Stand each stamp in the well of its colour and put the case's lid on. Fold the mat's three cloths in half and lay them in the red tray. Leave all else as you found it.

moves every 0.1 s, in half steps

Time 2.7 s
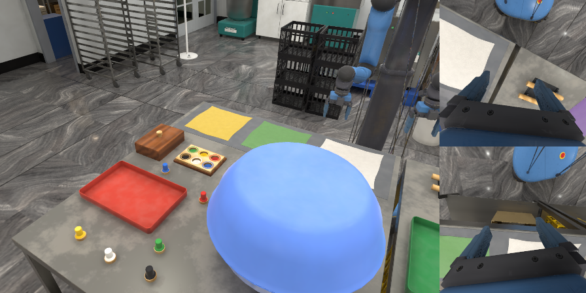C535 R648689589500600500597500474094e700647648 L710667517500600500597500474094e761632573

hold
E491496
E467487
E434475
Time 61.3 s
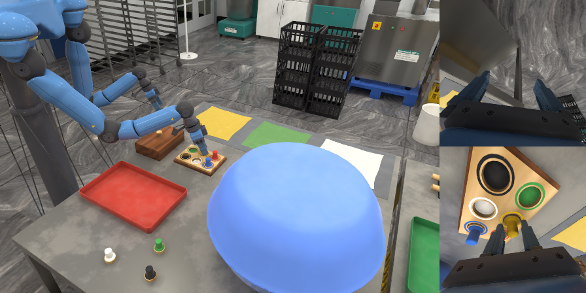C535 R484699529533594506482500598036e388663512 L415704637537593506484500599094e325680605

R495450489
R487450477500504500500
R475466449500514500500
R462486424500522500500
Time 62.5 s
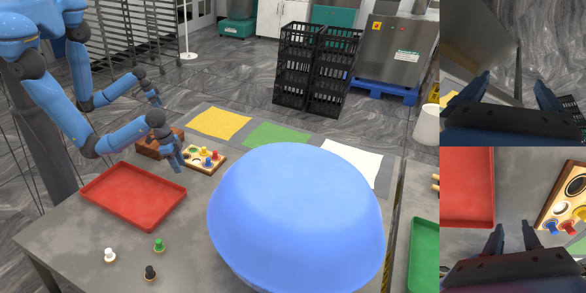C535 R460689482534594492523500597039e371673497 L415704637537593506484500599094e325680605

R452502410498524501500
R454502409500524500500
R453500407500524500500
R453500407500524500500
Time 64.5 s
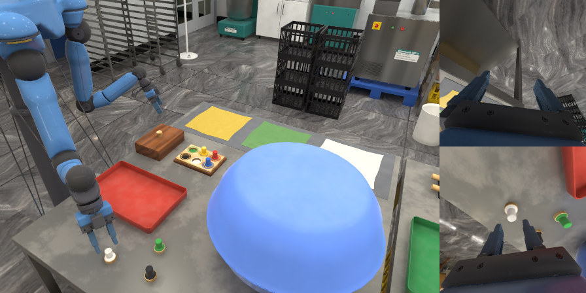C535 R415692394520594473580500560042e360671469 L415704637537593506484500599094e325680605

hold
hold
hold
R500520500500500500497
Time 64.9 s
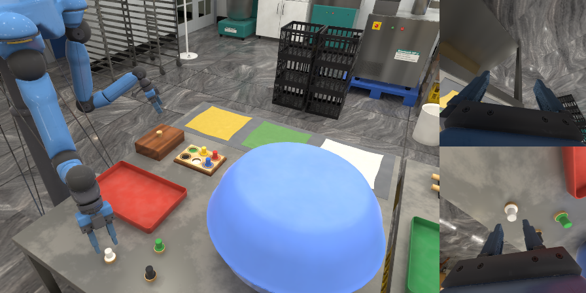C535 R415692394520594472580500560042e360671469 L415704637537593506484500599094e325680605

R502542499500500500496
R501550498
R501544498
R500528500
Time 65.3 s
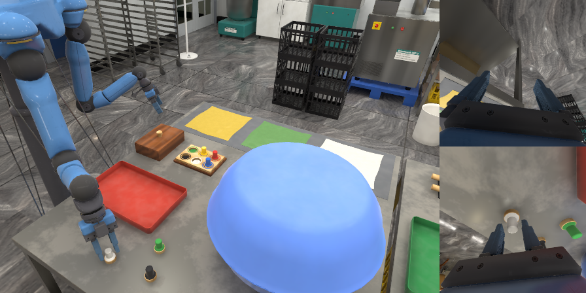C535 R415702394520594473580500560038e358672471 L415704637537593506484500599094e325680605

hold
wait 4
R500500500500500500462
hold
hold
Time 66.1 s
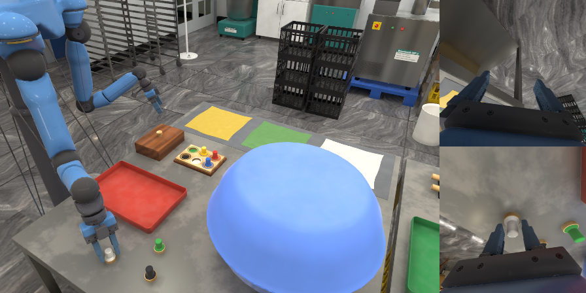C535 R415703394520594472580500560038e358672471 L415704637537593506484500599094e325680605

hold
hold
hold
hold
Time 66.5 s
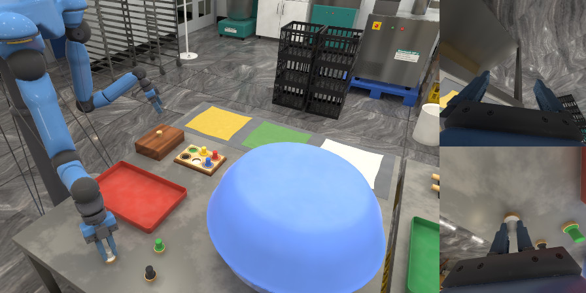C535 R415703394520594472580500560020e358672471 L415704637537593506484500599094e325680605

hold
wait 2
R500480500
R500460500
R501444502
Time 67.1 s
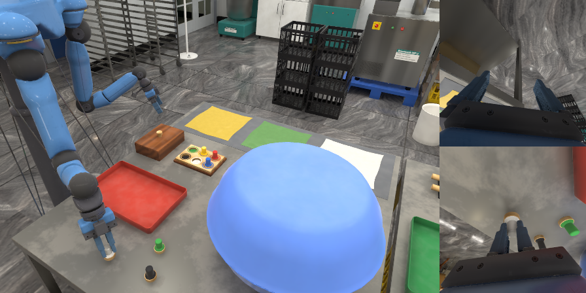C535 R415698394520594472580500560020e359672470 L415704637537593506484500599094e325680605

R503438510
R515450531500494500500
R528470554500486500500
R537488571500482500500
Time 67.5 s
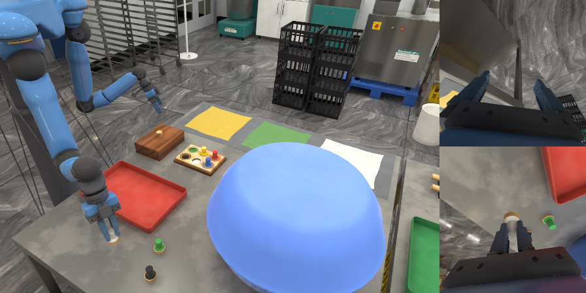C535 R419688402522594473576501565020e361671471 L415704637537593506484500599094e325680605

R541496580502480499500
R543500586502478499500
R543500586500478500500
R542500584500480500500
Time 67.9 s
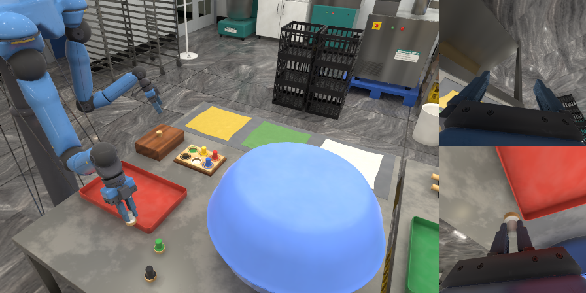C535 R429688421526594477564501577020e361674478 L415704637537593506484500599094e325680605

R542500584502480499500
R543500586502478499500
R542500584500478500500
R542500584500480500500
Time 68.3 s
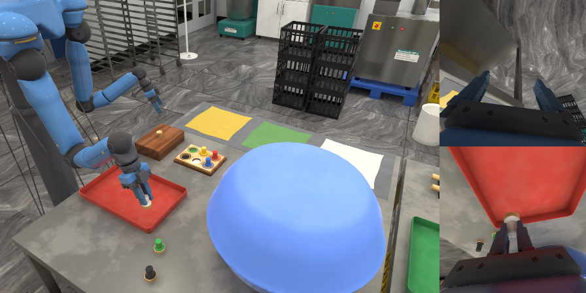C535 R439688440529594482551501586020e363675485 L415704637537593506484500599094e325680605

R542500584502480499500
R543498586502478499500
R542498584500478500500
R542500584500480500500
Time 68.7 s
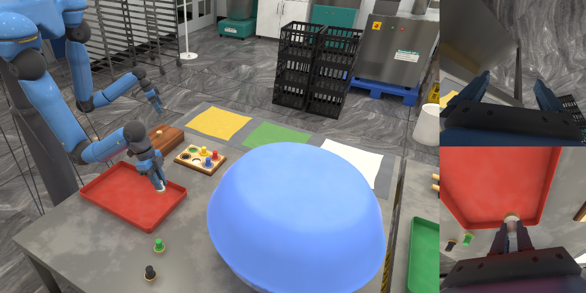C535 R448688459531594487537501593020e365675490 L415704637537593506484500599094e325680605

R542500584500480500500
R543498586500480500500
R541498586502478499500
R540500584502478499500
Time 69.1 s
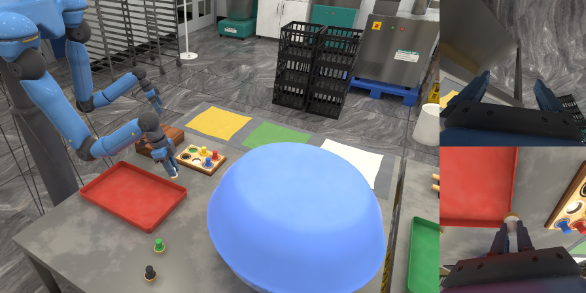C535 R457688476533594491523501597020e370674495 L415704637537593506484500599094e325680605

R542500584502480499500
R542500584500480500500
R540498584500478500500
R540498584502480499500
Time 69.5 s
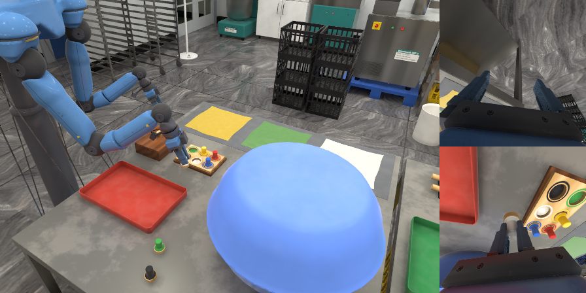C535 R467688497533594498505501600020e376671500 L415704637537593506484500599094e325680605

R540500584501480498500
R539502580499480498500
R535506573500480500500
R525520551502486499500
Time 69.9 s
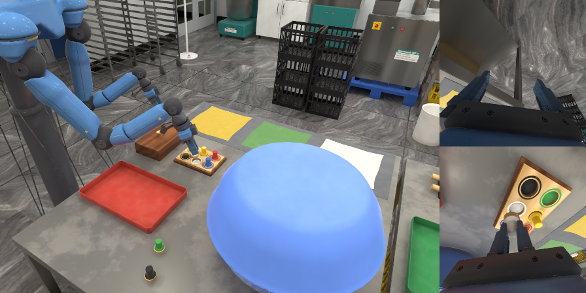C535 R475690514534594503491501600020e383667506 L415704637537593506484500599094e325680605

R511534526
R502536508
R500530500500500500500
R500516500
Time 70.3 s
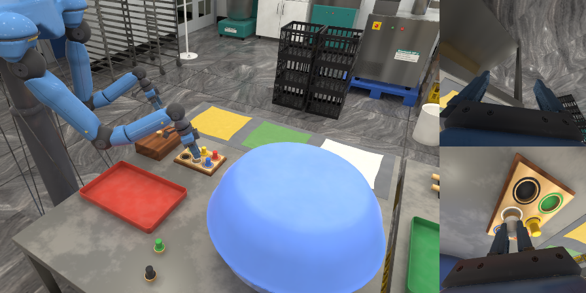C535 R476696516534594503490500599020e382668506 L415704637537593506484500599094e325680605

R498504501
R498500501
hold
hold
R500502500
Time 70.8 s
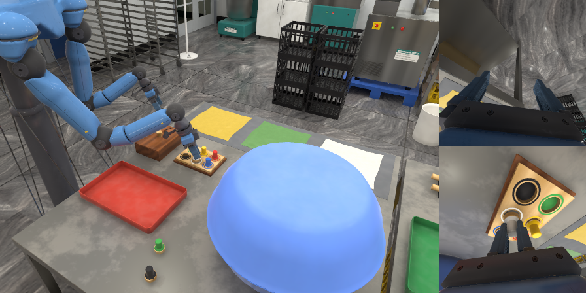C535 R476697516534594503490500599020e381668506 L415704637537593506484500599094e325680605

R500504500
R500508500
R500510500
R500512500
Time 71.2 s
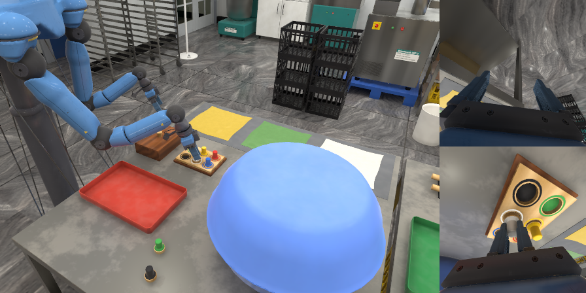C535 R476699516534594503490500599020e381668506 L415704637537593506484500599094e325680605

R500512500
hold
hold
R500502500500500500516
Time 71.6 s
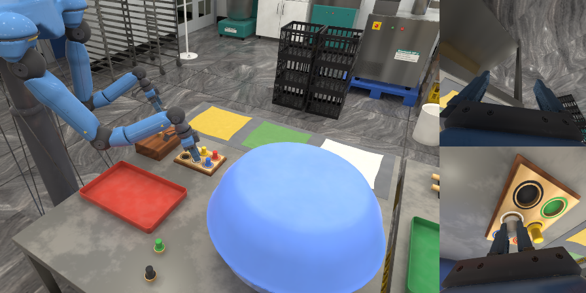C535 R476700516534594503490500599020e380669506 L415704637537593506484500599094e325680605

hold
hold
hold
hold
hold
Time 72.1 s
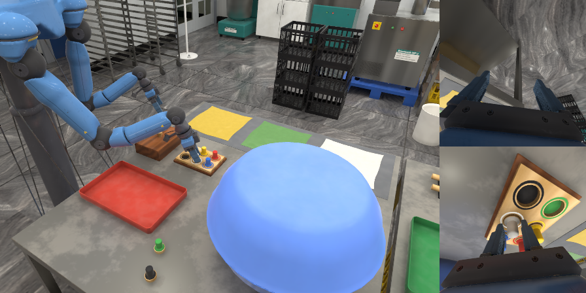C535 R476701516534594503490500599036e380669506 L415704637537593506484500599094e325680605

R500480500
R499460498
R497448490
R495448474500504500500
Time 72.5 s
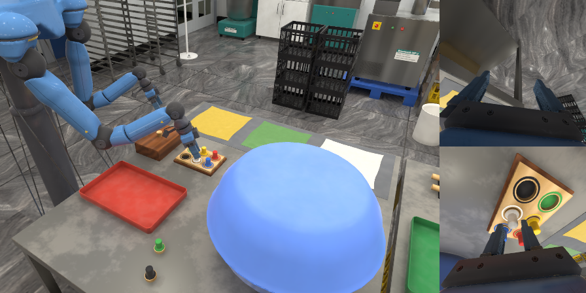C535 R476694515534594503490500599036e382668506 L415704637537593506484500599094e325680605

R489466445500512500500
R483486418500520500500
R481498404500522500500
R480502400500522500503
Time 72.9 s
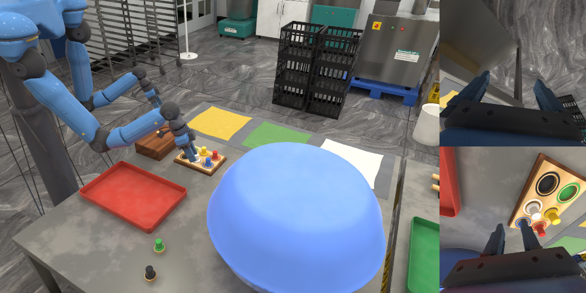C535 R473689499534594499502500600036e381668501 L415704637537593506484500599094e325680605

R480502400500522500500
R478502400498522501500
R478502400498522501500
R480500400500522500500
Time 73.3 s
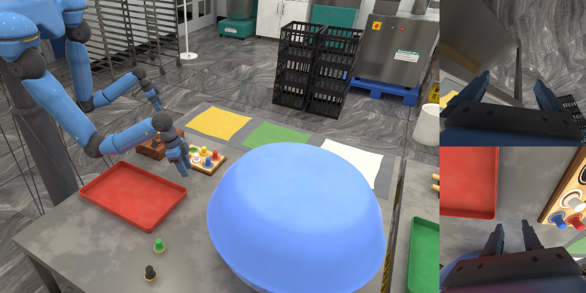C535 R468690476534594493519500598039e378670494 L415704637537593506484500599094e325680605

R480500400500522500500
R480502400500522500500
R479502402498522501500
R479500402498522501500
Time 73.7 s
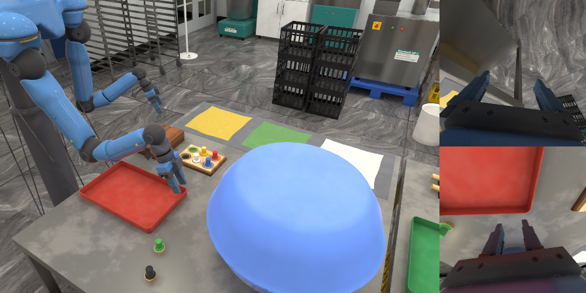C535 R464690454532594488536500593039e377669486 L415704637537593506484500599094e325680605

R479500402500524500500
R478500400500524500503
R478500400498522501500
R478502400498522501500
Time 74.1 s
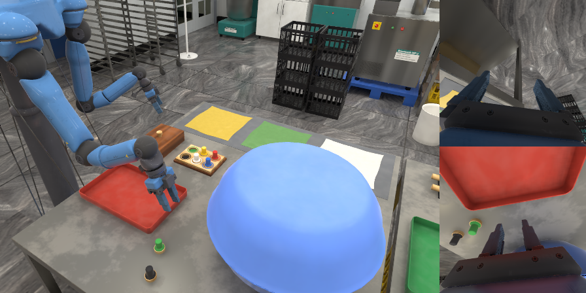C535 R459690432529594482551500586039e378667478 L415704637537593506484500599094e325680605

R479502402500522500500
R480502406500520500500
R483504419498514501500
R485506433
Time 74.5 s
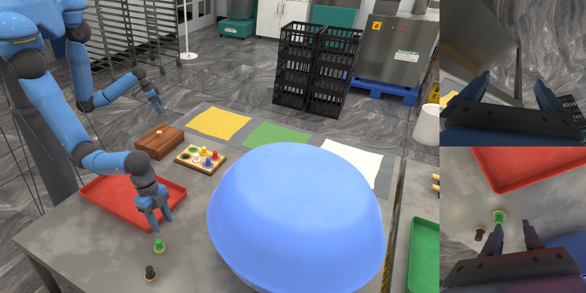C535 R455691411526594478563500578042e379663469 L415704637537593506484500599094e325680605

R488506451500502500500
R493504467
R498502484
hold
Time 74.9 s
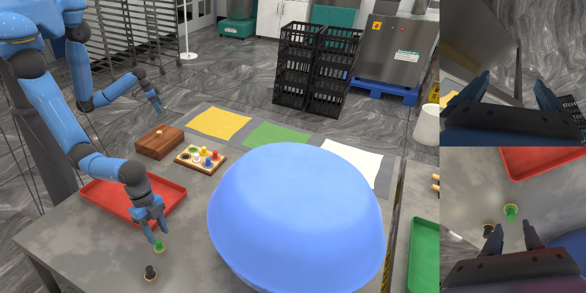C535 R453692404526594478564500577042e379661465 L415704637537593506484500599094e325680605

R500498500
hold
R500504500500500500497
R500522500
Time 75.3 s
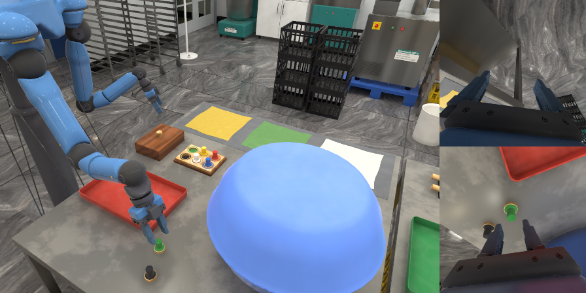C535 R453693403526594478564500577042e379661465 L415704637537593506484500599094e325680605

R500540500500500500496
R500548500
R500546500
R498526501
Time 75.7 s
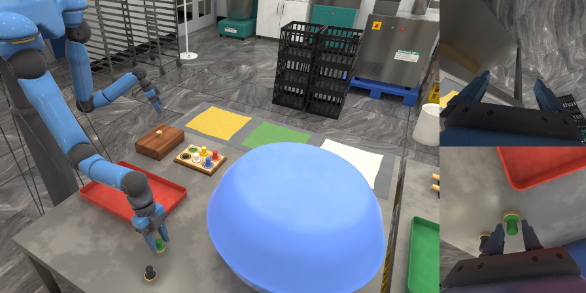C535 R453703403526594478564500577038e378662466 L415704637537593506484500599094e325680605

hold
R500498500
R500500500
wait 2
R500498500500500500462
hold
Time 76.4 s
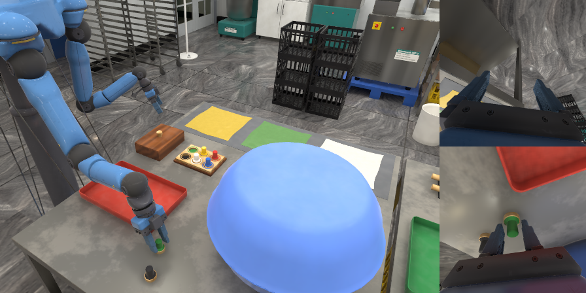C535 R453703403526594478564500577038e377662467 L415704637537593506484500599094e325680605

hold
hold
R500500500
hold
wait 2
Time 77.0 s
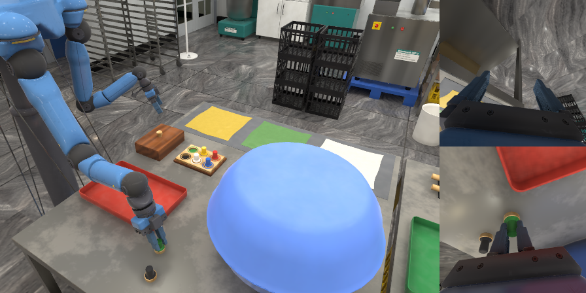C535 R453703403526594478564500577020e377662466 L415704637537593506484500599094e325680605

R500482500
R500462500
R500442500
R499432504
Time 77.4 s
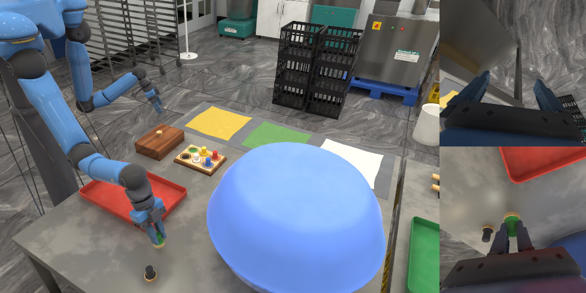C535 R453694403526594478564500577020e378661466 L415704637537593506484500599094e325680605

R503442526500494500500
R508460552500488500500
R511480574500486500500
R513494590500482500500
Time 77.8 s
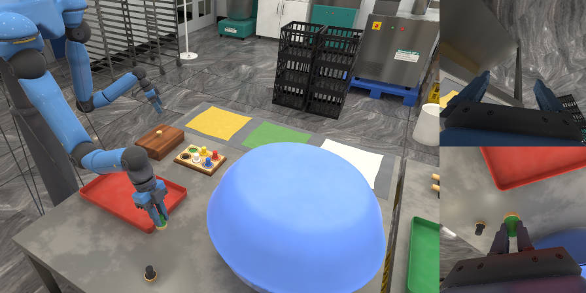C535 R454686414528594480558500581020e379663469 L415704637537593506484500599094e325680605

R515498596500480500500
R513500596500480500500
R512502594502480499500
R512500594502480499500
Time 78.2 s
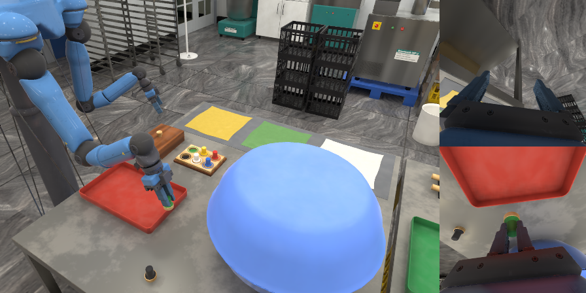C535 R458686437531594485543500590020e377667479 L415704637537593506484500599094e325680605

R512498594500480500500
R513500596501480502500
R515500596501482502500
R514500594500482500500
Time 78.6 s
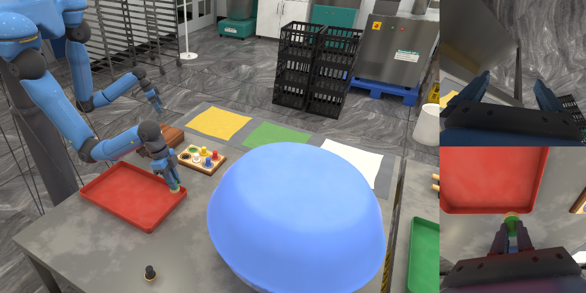C535 R460686456532594489531501595020e376670487 L415704637537593506484500599094e325680605

R512500594502480499500
R512500594502480499500
R512500594500480500500
R513500596500480500500
